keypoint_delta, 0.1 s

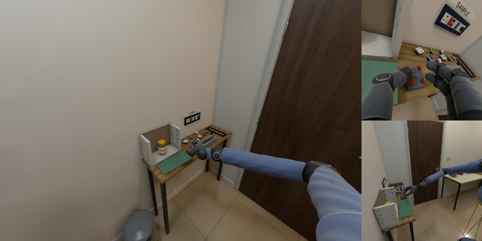R 102 630 840, -13 45 88, 86 -39 32, 18, tips 0 -21 176, 15 20 178, -15 20 178. Base. Camera 734, 0 42 91, 100 0 0

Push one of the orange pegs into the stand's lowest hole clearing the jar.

R496497507499505497508503499t500499500i500501500m500501500
